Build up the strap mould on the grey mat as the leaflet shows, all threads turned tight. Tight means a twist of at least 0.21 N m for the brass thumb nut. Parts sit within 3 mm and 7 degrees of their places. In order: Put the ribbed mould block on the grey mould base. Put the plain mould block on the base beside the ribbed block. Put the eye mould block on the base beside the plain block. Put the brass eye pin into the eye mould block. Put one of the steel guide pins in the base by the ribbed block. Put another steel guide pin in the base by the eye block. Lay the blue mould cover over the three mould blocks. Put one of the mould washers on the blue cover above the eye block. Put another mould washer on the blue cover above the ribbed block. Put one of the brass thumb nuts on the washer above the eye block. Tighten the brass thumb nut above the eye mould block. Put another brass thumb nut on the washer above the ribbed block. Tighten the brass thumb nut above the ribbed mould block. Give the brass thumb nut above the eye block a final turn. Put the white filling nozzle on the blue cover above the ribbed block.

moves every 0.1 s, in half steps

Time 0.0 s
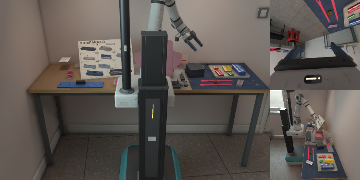C527 R610641677563566459554501584110e536540644

R500500500500500500460
R516512497505510506460
R543532493513526516460
R572552493521542526500
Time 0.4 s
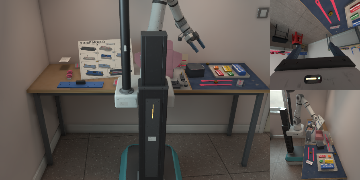C527 R613643677557570457561500580100e539541646

R587566494528550531460
R595570493534556529467
R597570493536556525500
R598568498540556521500
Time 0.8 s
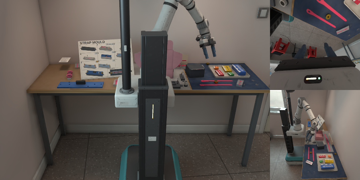C527 R632657675525588459585501552064e560548654

R598568501542556517500
R601566501544558513500
R605566503544556510500
R606564504545556505500
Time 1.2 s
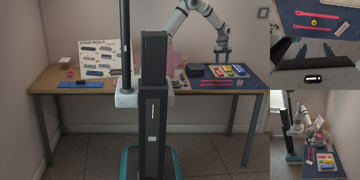C527 R655672675501599485599500511058e582560653

R606564504547556501500
R609564505546558496500
R611562503545558492500
R606562504541554487500
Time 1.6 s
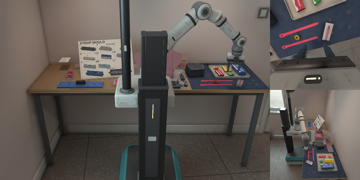C527 R677685675504599516596500471058e598573647

R599560505539550484500
R575556507528536487500
R544550510514518492500
R518536513
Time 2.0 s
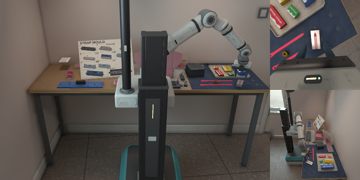C527 R690696676516594529588500452058e607584643

R506520511
R503506503500500500500
hold
R498500501
hold
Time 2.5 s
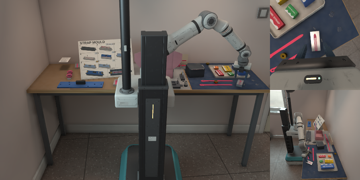C527 R690697677516594529588500452058e609586644

hold
R500504500
R504522505
R508544509
R508550514
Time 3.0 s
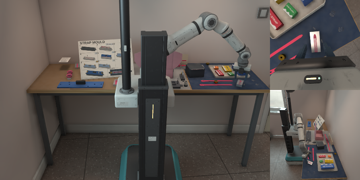C527 R691702677516594529588500452058e610589645

R507542512
R505528509
R504518505
R503510503
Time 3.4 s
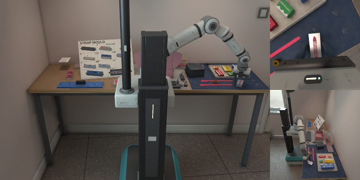C527 R692708680516594529588500452058e613594646

hold
hold
hold
R500500500502498499471
hold
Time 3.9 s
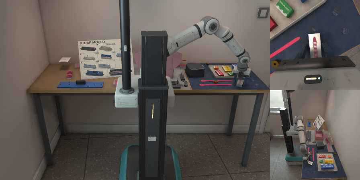C527 R692709680516594529588500452055e613595646

R499500498500500500500
hold
R500500500
hold
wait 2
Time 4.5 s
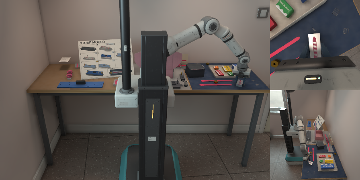C527 R692709680516594529588500453039e613595646

R495466491
R488436476500504500500
R473426437500512500500
R452450402500520500500
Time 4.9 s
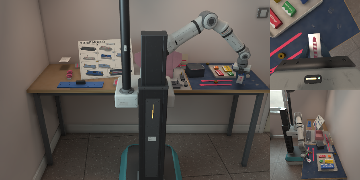C527 R689699672518594528585500448039e609586643

R443470379500526500500
R438482372500528500500
R437488371498526501500
R439490370498526501500
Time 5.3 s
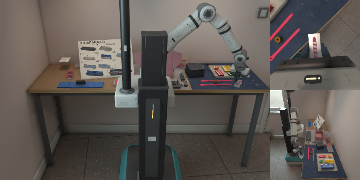C527 R676695647523594525575499433039e601573631

R439490370498526501500
R439490370500528500500
R437490371500528500500
R437490371500528500500
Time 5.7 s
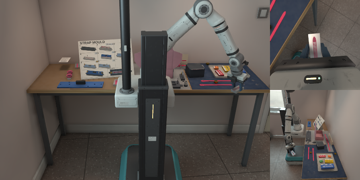C527 R664693621527594520561500420039e593565618

R437490371498526501500
R439490370498526501500
R440490371498526501500
R439492370500528500500
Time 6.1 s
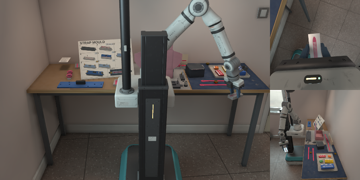C527 R651691596530594515545500411039e585560606

R439492370500528500500
R440490371500526500500
R443490382498524501500
R450492397498522501500
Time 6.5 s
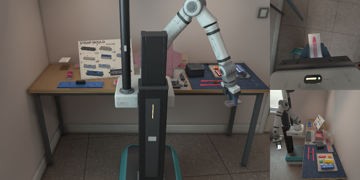C527 R640690574532594510531500405039e576557595

R461494416500518500500
R471496436500512500500
R484496464
hold
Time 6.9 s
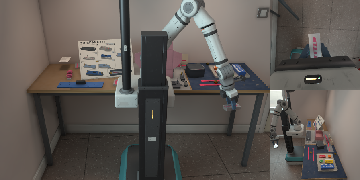C527 R633689561533594507522500402039e572557589

hold
hold
R500500500
B499500502
B495500508
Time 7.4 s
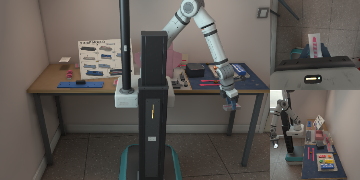C527 R633689561533594507522500402039e572557589

B490500518
B484500531
B479499544
R501498502 B473498556
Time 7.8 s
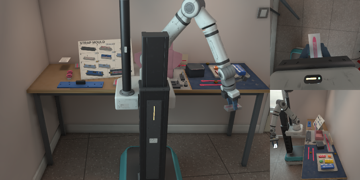C527 R635689560532594508525500403039e573557585

B468496567
R501500502 B463495575
B458493583
B454491587
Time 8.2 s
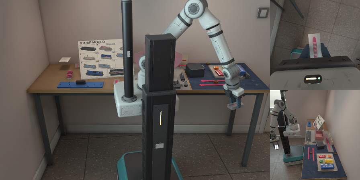C527 R642689566530594514542500409039e576557581

B451489589
B450488591
B447484591
B446482594
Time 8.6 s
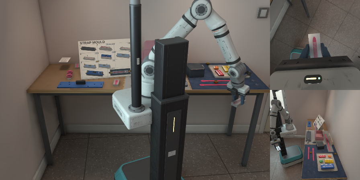C527 R649689574526594521562500422039e581557573

B446480596
R497496503 B444475590
B445473588
B447473591
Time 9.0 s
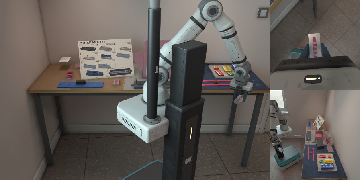C527 R653689585519594527581500441039e587557566

B446468580
B448466573
B454467573
B457463560
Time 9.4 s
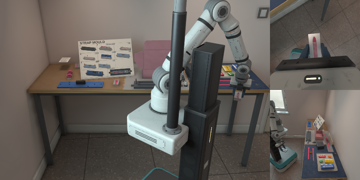C527 R653688594513594531592500461039e595557561

B461460549
B468460549
R494494499 B472458538
B479456527
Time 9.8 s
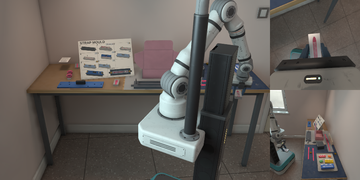C527 R656688598509594532597500474039e603557557

B485455519
R496498498 B491454507
hold
R503500500
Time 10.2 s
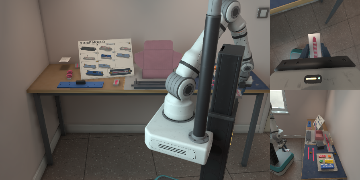C527 R656689601507594533598500480039e605557556

hold
R500498500
hold
hold
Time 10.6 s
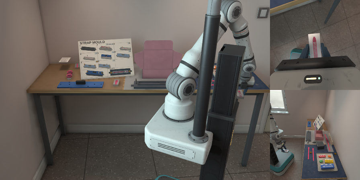C527 R658689599507594533598500478039e606557556

hold
hold
hold
B501500500
